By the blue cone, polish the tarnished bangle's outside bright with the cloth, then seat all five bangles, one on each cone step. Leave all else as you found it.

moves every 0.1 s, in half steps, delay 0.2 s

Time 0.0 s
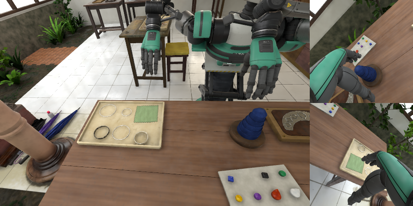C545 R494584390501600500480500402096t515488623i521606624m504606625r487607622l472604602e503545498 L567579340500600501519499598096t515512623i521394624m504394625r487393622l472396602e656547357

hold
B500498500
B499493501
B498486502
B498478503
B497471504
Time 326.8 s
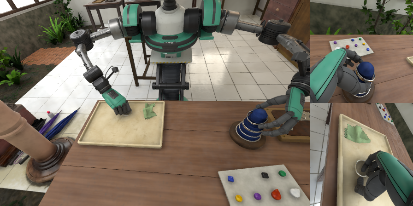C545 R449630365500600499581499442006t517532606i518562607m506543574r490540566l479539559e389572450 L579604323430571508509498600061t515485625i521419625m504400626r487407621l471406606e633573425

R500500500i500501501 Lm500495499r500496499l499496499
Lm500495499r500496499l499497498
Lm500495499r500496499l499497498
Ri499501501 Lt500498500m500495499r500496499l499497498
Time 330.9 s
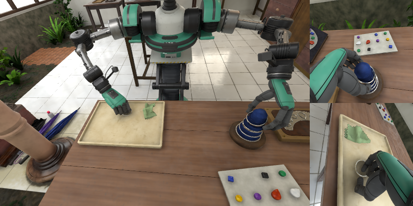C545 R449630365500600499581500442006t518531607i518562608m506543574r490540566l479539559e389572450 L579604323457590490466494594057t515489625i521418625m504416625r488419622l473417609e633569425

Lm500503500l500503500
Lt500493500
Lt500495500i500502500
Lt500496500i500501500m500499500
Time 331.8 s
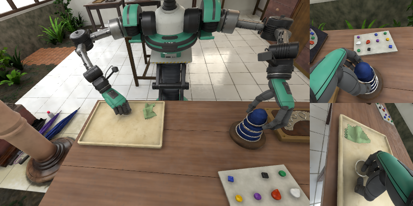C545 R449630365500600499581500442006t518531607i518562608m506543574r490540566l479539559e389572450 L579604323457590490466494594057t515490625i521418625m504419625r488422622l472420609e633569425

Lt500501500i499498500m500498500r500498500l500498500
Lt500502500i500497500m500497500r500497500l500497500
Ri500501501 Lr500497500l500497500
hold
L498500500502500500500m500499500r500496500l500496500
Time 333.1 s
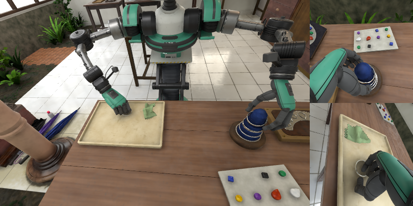C545 R449630365500600500581500442006t518531607i518562607m506543574r490540566l479539559e389572450 L579604323456590498464485592061t515492625i521415625m504415625r487414622l472412609e632570422

Lt500497500i500503500m500503500r500504500l500504500
Ri499501501 Li500501500m500501500
Lt500501500r500501500l500501500
Lt501500500i500501500m500501500r500501500l500501500
Lt500495500i500503500m500502500
Lt501490500i500505500m500503500l500501500
Lt500490499i500505500r500505500l500504500
Li500506500m500503500r500506500l500505500
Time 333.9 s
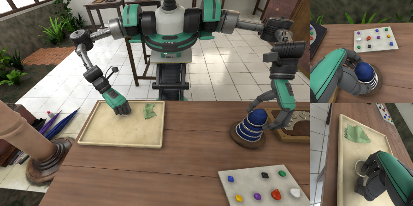C545 R449630365500600500581500442006t518531607i518562608m506543574r490540566l479539559e389572450 L579604323456590498464485592055t515488625i521418626m504418625r488417622l472416609e632570422

Lt500493499r500506500l500505500
Lt500496500i500504500m500501500
Lt500497500
Lt500497500i500502500m500499500
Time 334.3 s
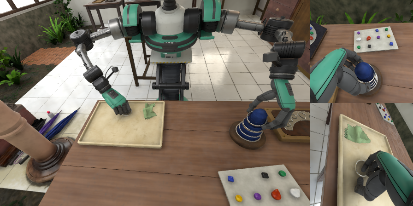C545 R449630365500600500581500442006t518531607i518562608m506543574r490540566l479539559e389572450 L579604323456590497464485592054t515488625i521418626m504420625r488424622l472422609e632570422

Lt500498500
hold
Lt500499500
hold
L500502498
Lt501499500i500501500
hold
Ri499500501
Lt500496500i500501500
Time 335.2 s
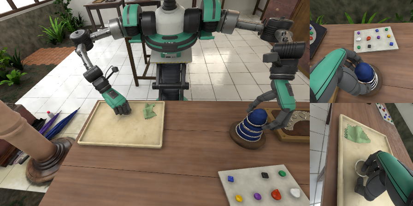C545 R449630365500600499581500442006t518531607i518562608m506543574r490540566l479539559e389572450 L579604323456590498464485592056t515490625i521418626m504419625r488424622l472422609e632570422

Lt500491500i500504500m500501500
Lt500487499i500506499m500503500
Lt501486498i500507499
Li500507499r500501500l500501500
Lt501489499i500506499
Lt501492500i500505500
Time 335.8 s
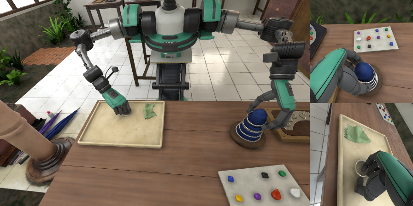C545 R449630365500600499581499442006t518531607i518562608m506543574r490540566l479539559e389572450 L579604323456590498464485592053t515488624i521419625m504420625r488424622l472422609e632570422

Lt501493500i500504500m500501500
Lt501494500
Ri499501501 L500500500m500497500r500496500l501496500
Li500503500m500494501r501494501l502498500
Ll501495499
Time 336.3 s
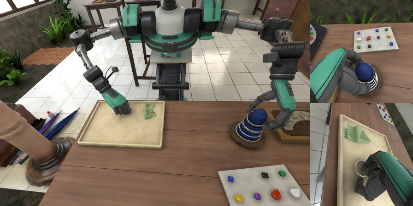C545 R449630365500600499581500442006t518531607i518562608m506543574r490540566l479539559e389572450 L579604323456590497464485592055t515489625i521419625m504419625r488423622l473421610e632570422

Lm501494501r500494500l501495499
Lm501494501r499494500l500495499
Ri500501500 Lm500494500r499494500l500495499
Lm500494500r499494500l499495499
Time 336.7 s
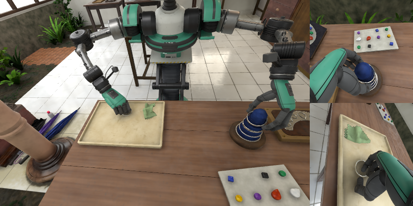C545 R449630365500600499581500442006t518531607i518562608m506543574r490540566l479539559e389572450 L579604323456590498464485592058t515488625i521419626m505412627r488416622l474416609e632570422

Lm500494500r500494500l499495499
Lm500494500r500494500l499495499
Ri499501501 Lm500494500r500494500l499495499
hold
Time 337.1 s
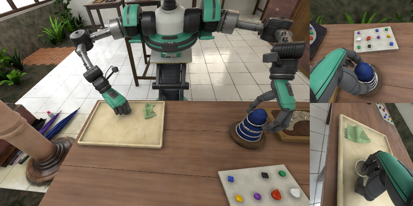C545 R449630365500600500581500442006t518531607i518562608m506543574r490540566l479539559e389572450 L579604323456590498464485592062t515488625i521419626m505404627r487409623l473410607e632570422

hold
hold
L502498500498500504500
L502496500497500508500
L504496502491502515500
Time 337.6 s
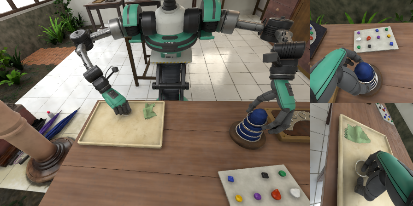C545 R449630365500600500581500442006t518531607i518562608m506543574r490540566l479539559e389572450 L579604323455589497464485592064t515488625i521419626m505400627r487405622l472406607e632570422

L504496504488502519500
L506498503482502522500
L505500506480502524500
L505502506482500522500
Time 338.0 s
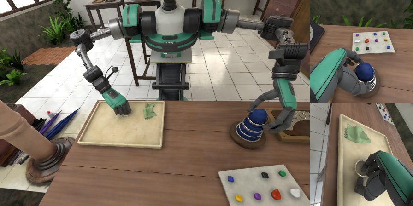C545 R449630365500600500581500442006t518531607i518562608m506543574r490540566l479539559e389572450 L579603323444582490467488594063t515488625i521418626m505400627r487405622l472406607e635569428

L504504504486500518500
L504504502
L502502502496500504500
hold
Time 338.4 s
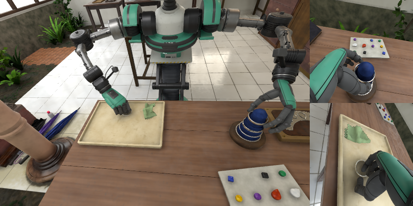C545 R449630365500600500581500442006t518531607i518562608m506543574r490540566l479539559e389572450 L580603324435574482468494595063t516487625i521418626m505400627r487405622l472406607e637568434

hold
L500502500500500502500
L500506500
L498508500500500502500
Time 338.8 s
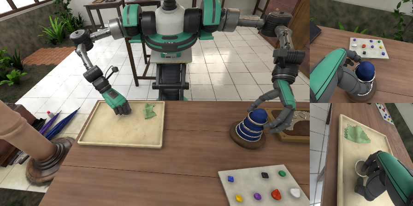C545 R449630365500600500581500442006t518531607i518562608m506543574r490540566l479539559e389572450 L580603324434573482468495595063t516487625i521418626m505400627r487405622l472406607e638568434

L498510500
L498510500
L500508500
L500506500
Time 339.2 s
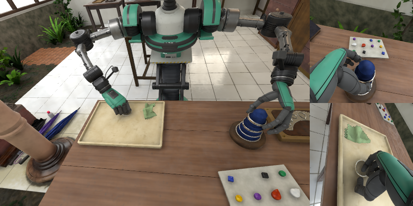C545 R449630365500600500581500442006t518531607i518562608m506543574r490540566l479539559e389572450 L580605324433572482468494595063t516487625i521418626m505400627r487405622l472406607e638568434

Ri500500501
hold
hold
Ri499501501
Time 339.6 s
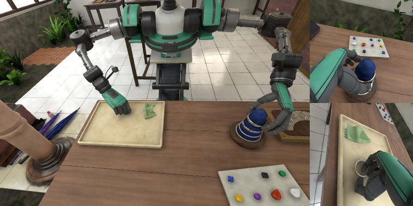C545 R449630365500600499581500442006t518531607i518562608m506543574r490540566l479539559e389572450 L580606324433572482468494595063t516487625i521418626m505400627r487405622l472406607e638568434

hold
L500498500
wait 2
L500498500t498508500i500494500m500494499r499494499l499495498
Lt498510500
Lt498512500i499494500m500494499r500494499l499495498
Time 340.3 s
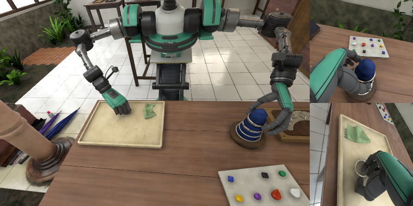C545 R449630365500600500581500442006t518531607i518562608m506543574r490540566l479539559e389572450 L580606324433572482468494595065t515488625i521417626m505399627r487403622l472405606e637568434

Lt499507500i500494500m500494499r500494499l499495498
Lt500502500m500494499r500494499l499495498
Lm499494499r499494498l499496498
Lm499494499r499494498l499496498
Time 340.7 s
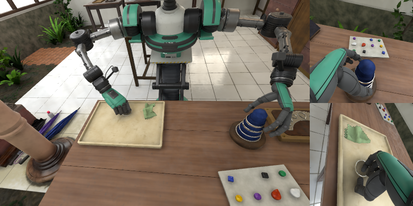C545 R449630365500600500581500442006t518531607i518562608m506543574r490540566l479539559e389572450 L580606324433572482468494595085t514499625i521408626m505389625r486394621l470397603e637568434

Lm500494498r500494498
Lm500494498r500494498l499497498
Lm500494498r500494498
Lm500494498r499494498
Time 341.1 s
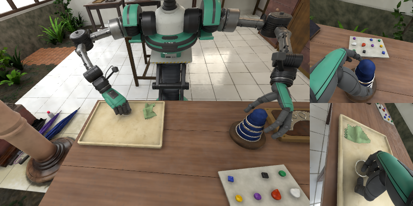C545 R449630365500600499581500442006t518531607i518562608m506543574r490540566l479539559e389572450 L580606324433572482468494595088t514498625i521408626m504383623r486387618l469394601e637568434

Ri499501500 Lm500494498r499494498
Rt500503500i500498500 Lt500501500m500494498r499495497l500498499
Rt500505500i501495500 Lt500502500m500495498r500495497
Lm500496498r500495497
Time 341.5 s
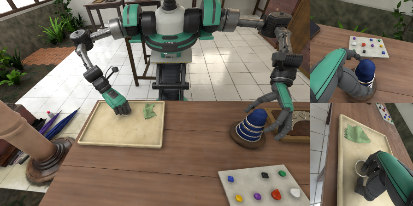C545 R449630365500600500581500442006t518532607i518562608m506543574r490540566l479539559e389572450 L580606324433572482468494595092t514498625i521408626m504375621r485380616l469395602e638568434

Ri501495500 Lm500496499r500495497l499498499
Ri500495500 Lm500497499r500495497
Rt500501499i500495500 Lt500499500m500498499l499498499
Rt500502500i500495500 Lt500498499
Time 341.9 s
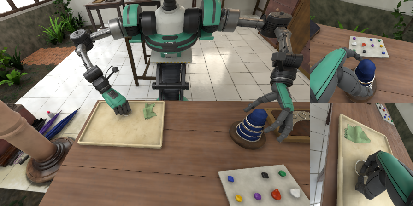C545 R449630364500600500581500442000t518537607i519556608m506543574r490540566l479539559e389572450 L580606324433572482468494595096t514500625i521408626m504369619r485373612l468393600e638568434

Rt500503500 Lt500501500r500498499l500498499
Rt500504500 Lt500502500
Rt500500499i500499500 Lt500502500l500498499
Rt500501498i500498499m500500498r500500498l500500499 Lt499504499r500498499
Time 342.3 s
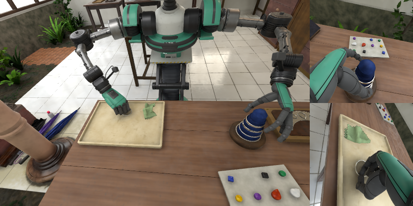C545 R449630365500600500581500442000t518538607i519552608m506543574r490540566l479539559e389572450 L580606324433572482468494595096t514501625i521408626m504369618r485370610l468391599e638568434

Rm500500497r500500497l500500497 Lt499505499
Rt500503499i500497499m500500497 Ll499498499
Rm500500497r500500497l501500498 Lt500504499r500498499
Rr500501498l501501498 Lt500504499l499498499
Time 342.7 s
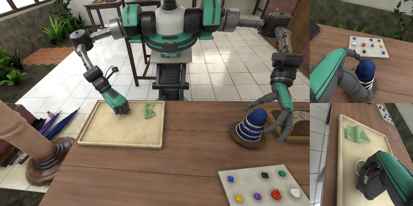C545 R449630365500600500581500442000t517538606i519552608m506543571r490540563l478539557e389572450 L580606324433572482468494595096t513505624i521408626m504369618r485369609l468389598e637568434

Rm500501498 L500498500t499504499
R500498500 L500490500t499503499
R500494500 L500478500t499503499l500498499
R500486498 L502454500t500503499
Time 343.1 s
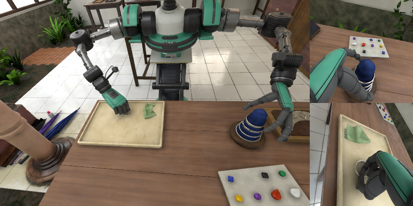C545 R449630365500600500581500442000t517538607i519552608m506544569r490541561l479540555e389572450 L580605324433572482468494595096t512510623i521408626m504369618r485367608l467387596e638568434

R502480498 L506434499t500503499l500498499
R506478497 L512426499500506498500
R508478497 L520432496500514496500t500502500
R510476495 L529456493498524496500l499499499
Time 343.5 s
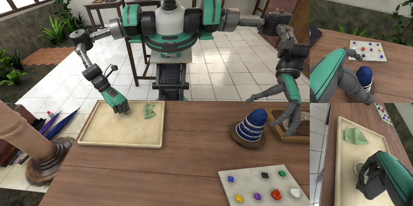C545 R449626364500600500581500442000t517538607i519552608m506544569r490541561l479540555e389571450 L581593323433573483469494595096t512513621i521408626m504369618r485367608l467386595e638567434

R511478493 L535478490497532494500t500502500l499498498
R511480491 L541492488495538492500t499500500l499498498
R511484491 L543496488495540492500t500499500l499497498e484506465
R508490495 L541498488495538492500e482504462
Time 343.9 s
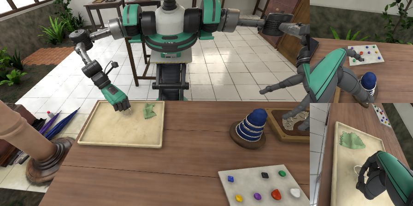C545 R451622363500600500581500442000t517538606i519552608m506544569r490541561l479540555e389570448 L588587322434575495490497599096t512515621i521408626m504369618r485367608l466384593e636568430

L537498490495534492500
L529500493497528494500t500501500l500499499
L520496496498518496500
L510500499500508496500
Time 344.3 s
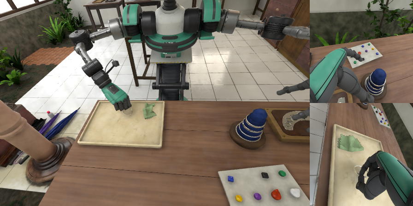C545 R452621362500600500581500442000t517538606i519552608m506544569r490541561l479540555e390570447 L596587321438578509514500599096t512514622i521408626m504369618r485367608l465383593e632569422

Lt500499500
Ll500499499
L500498500500500500500
Lt500501500l500499499
R500500500 Ll499499499
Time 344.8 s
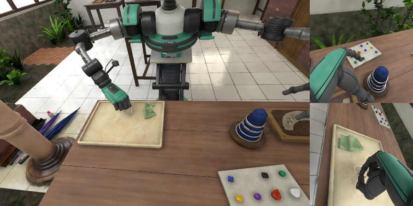C545 R452621362500600500581500442000t517538606i519552608m506544569r490541561l479540555e390570447 L597587321440579511518500598096t512514622i521408626m504369618r485367608l465382591e631569420

Rt501503498i501496497 Ll499499499
R500498500t501509495i502491493r499500499 Lt500499500
R500496500t503516490i504485488m500500498r499501498l500500499
R500492500t503518488i504483486m500500497r500500497l500500498
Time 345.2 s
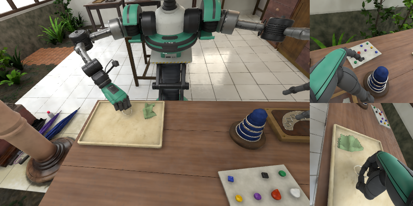C545 R452621362500600500581500442000t518538606i519552608m506544569r490541561l479540555e390570447 L597587320440579511518500598096t512515622i521408626m504369618r485367608l464381590e631569420

R500490500t503519488i504482486m500500497r500501497
R500478500m500500497r500501497l500501498 Lt500501500
R500464502l500501498
R500456502m500501498r500501498
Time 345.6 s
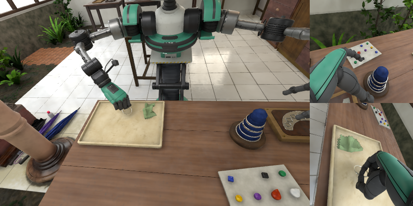C545 R452619362500600500581500442000t518539606i519552608m506544566r490541558l479541553e390570447 L597587320440579511518500598096t512514622i521408626m504369618r485367608l464380590e631569420

R500460502 Lt500499500
R500474500
hold
Lt500501500
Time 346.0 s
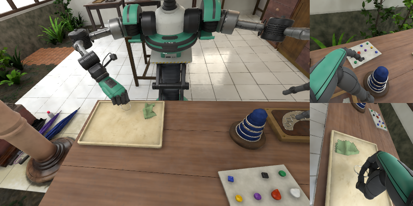C545 R452611362500600499581500442000t518539606i519552608m507545563r490542556l478542551e390568447 L597587320440579511518500598096t512514622i521408626m504369618r485367608l464380590e631569420

hold
R502498500
R510486497500500498500 Lt500499500
R519472494500500496500
R535452490499498494500
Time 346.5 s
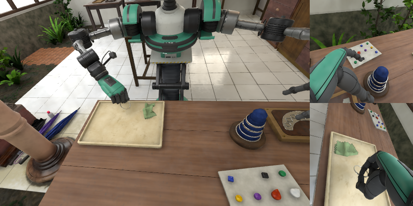C545 R453610362500600500581499442000t518539606i519552608m507545563r490542556l478542551e390568446 L597587320440579511518500598096t512515622i521408626m504369618r485367608l464380590e631569420

R553438485499498492500e513486467
R570438481499498490500e521486452 Lt500501500
R584452477499498490500e527490445
R596470476499496488500
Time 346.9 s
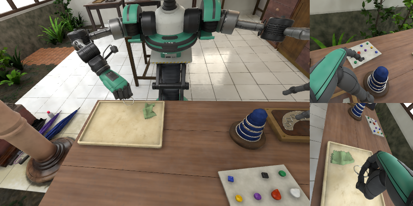C545 R461600359505600499582496443000t518539606i519552608m507545563r490542556l478542551e393566439 L597587320440579511518500598096t512514622i521408626m504369618r485367608l464380590e631569420

R602480474499496488500 Lt500499500
R606486473499498488500
R606486473499498490500
R608486475499498490500e554496440 Lt500501500
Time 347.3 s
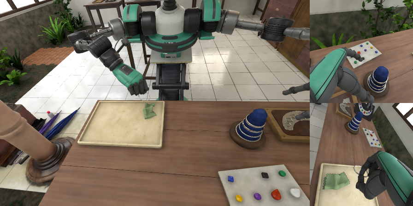C545 R481594354513599500583489445000t518539606i519552608m507545563r490542556l478542551e401566426 L597587320440579511518500598096t512514622i521408626m504369618r485367608l464380590e631569420

R608486473497498488500e557494444
R606488473497498488500e561496448
R606488473499498488500e567500449 Lt500499500
R606486475499498488500e572500453
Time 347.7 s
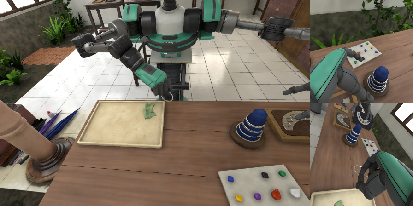C545 R504591349520598499583483446000t518539606i519552608m507545563r490542556l478542551e413566413 L597587320440579511518500598096t512515622i521408626m504369618r485367608l464380590e631569420

R606488475499498488500e576500456
R606488473497498488500e578500460 Lt500501500
R606488473497498490500e583502465
R606490473497498490500e589500469
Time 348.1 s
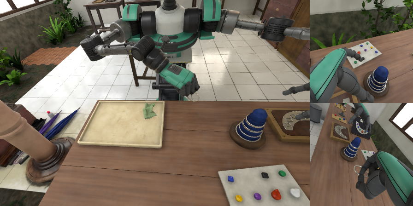C545 R527589343528596500582476448000t518539606i519552608m507545563r490542556l478542551e430565404 L597587320440579511518500598096t512514622i521408626m504369618r485367608l464380590e631569420

R606486473499498488500e592498477 Lt500499500
R600490472499498490500e595498482
R593492470497498490500t502518489i505482485l500500499e597496488
R583500465e596486494
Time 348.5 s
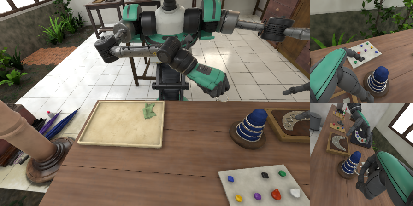C545 R549586338535594500581470450000t518539606i519552608m507545563r490542556l478542551e449565398 L597587320440579511518500598096t512514622i521408626m504369618r485367608l464380590e631569420

R573504462498500496500e599478502 Lt500501500
R562508460e603478510
R552510463e606478519
R537514472500500500500e599478526 Lt500499500
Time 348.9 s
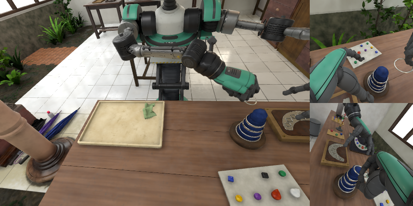C545 R568587330538592500581467451000t518539607i519552608m507545563r490543556l478542551e471561399 L597587320440579511518500598096t512514622i521408626m504369618r485367608l464380590e631569420

R522502480498500498500e577478526 Lt500499500
R509496487e542488516
Re513494507
R498498498 Lt500501500
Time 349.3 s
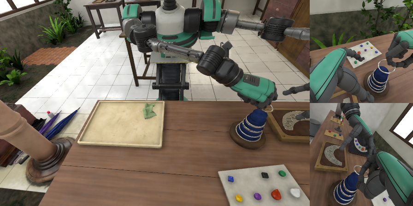C545 R574588326539592500581467451000t518539607i519552608m507545563r490543556l478542551e487557404 L597587320440579511518500598096t512514622i521408626m504369618r485367608l464380590e631569420

hold
R500500500
R500510500500502500500 Lt500499500
R500520502502502500500 Lt500499500
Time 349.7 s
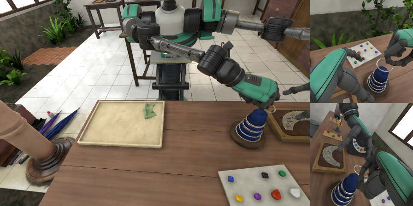C545 R574588325539592500580466451000t518539607i519552608m507545563r490543556l478542551e487557404 L597587320440579511518500598096t512514622i521408626m504369618r485367608l464380590e631569420

R498524502 L498500500
R500522502504500500500 Lt500501500
R500512500
R500504502 Lt500500499
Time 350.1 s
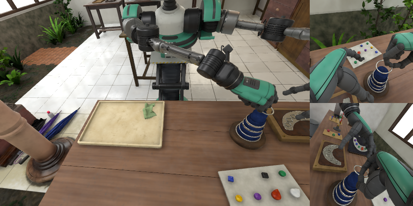C545 R574592325539592500580467450000t518539607i519552608m507545563r490543556l478542551e486559403 L597587320440579511518500598096t512513622i521408626m504369618r485367608l464380590e631569420

Lt500499500
hold
R500500500 Lt502502500
R500504500 Lt500501500
